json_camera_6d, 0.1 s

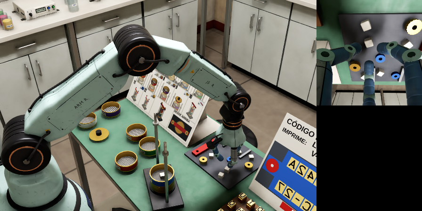R 234 179 1186, 4 81 59, -13 -58 81, 30, tips 0 -23 147, 20 11 147, -20 11 147. Base. Camera 922, -4 -80 -59
{"arm": {"position": [0.234, 0.179, 1.186], "rotation": [-0.990, 0.110, -0.082, -0.131, -0.578, 0.805], "gripper": 0.030, "thumb": [0.000, -0.023, 0.147], "index": [0.020, 0.011, 0.147], "middle": [-0.020, 0.011, 0.147]}, "base": [0.000, 0.000, 0.000]}

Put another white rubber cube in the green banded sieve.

{"arm": {"position": [0.234, 0.182, 1.187], "rotation": [-0.989, 0.122, -0.089, -0.144, -0.579, 0.803], "gripper": 0.030, "thumb": [0.000, -0.023, 0.146], "index": [0.020, 0.011, 0.147], "middle": [-0.020, 0.012, 0.147]}, "base": [0.000, 0.000, 0.000]}
